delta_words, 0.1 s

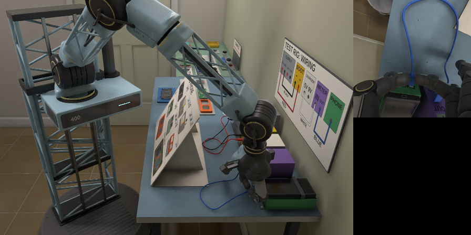R 229 649 696, 7 99 15, -30 -12 95, 6, tips 0 -16 158, 30 101 173, 0 13 160, -30 100 174. Base. Camera 683, 0 49 87, 100 -1 0

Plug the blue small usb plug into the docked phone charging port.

R up 6 near 1 tipnear 4 cw 1 tipleft 1 close 6t500505498i500495502m500493497r500495502 B500500500
